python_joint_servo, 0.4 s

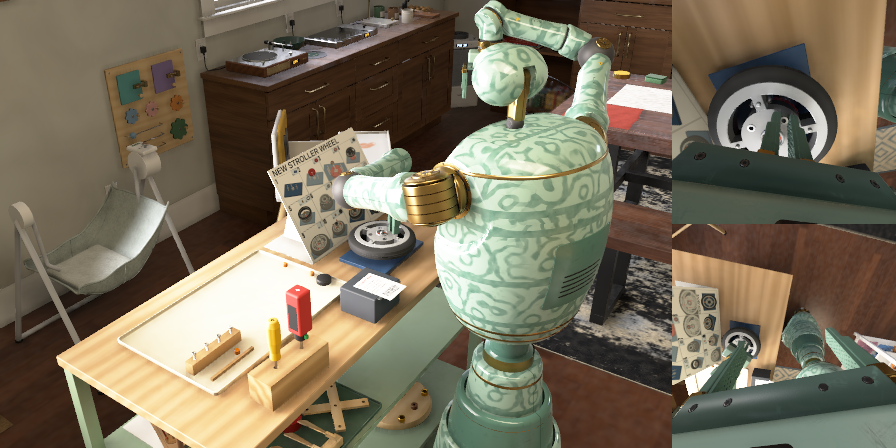R joints 141 54 -108 101 -110 133 -135, 408 -300 449, 0 0 -100, -74 -67 0, 110. L joints 77 2 -90 69 104 -101 -2, 481 -28 81, 0 1 -100, -98 19 0, 11. Torso joints 388. Base. Camera -869 1116 1050, 72 -50 -47, -58 -81 -3
right.servo_j([2.457, 0.951, -1.881, 1.755, -1.912, 2.320, -2.356])
right.gripper.move(0.110)
left.servo_j([1.339, 0.039, -1.564, 1.211, 1.814, -1.759, -0.031])
left.gripper.move(0.011)
torso.move(0.388)
base.move(0.000, 0.000, 0.000)

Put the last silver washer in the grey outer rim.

left.servo_j([1.339, 0.038, -1.565, 1.212, 1.815, -1.760, -0.030])
left.gripper.move(0.017)
